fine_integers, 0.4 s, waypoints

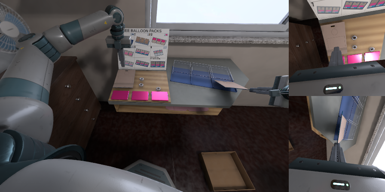R 692 -432 117, 72 9 -69, 68 10 72, 0. L 658 337 150, 0 0 -100, 26 -96 0, 0. Base. Head 18 50. Camera 129 23 543, 61 20 -77, 30 -95 0
69209,-43217,11677,16358,18767,7995,38,65764,33665,15042,31118,4187,5,0,0,0,0,3076,8694

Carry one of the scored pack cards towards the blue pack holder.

71322,-43271,10418,16393,18822,7949,0,65760,33665,15040,31105,4182,2,0,-7,11,3,3076,8694
